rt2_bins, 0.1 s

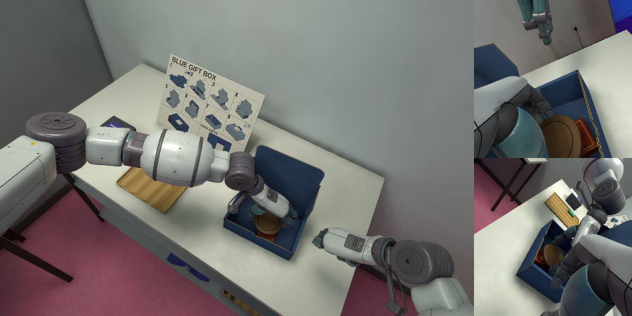R 635 -228 147, 25 2 -97, -3 100 1, 23, tips 21 28 153, 23 89 154, 8 54 93. L 660 -34 52, 0 -1 -100, -37 93 -1, 88, tips 21 -2 154, 30 -110 154, 6 -111 154. Camera 264 -98 883, 53 28 -80, 54 -84 7

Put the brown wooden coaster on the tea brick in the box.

0 128 128 128 128 128 128 205 128 128 128 128 128 128 128 128 128 128 128 128 128 128 128 98 128 128 128 128 128 128 128 128 128
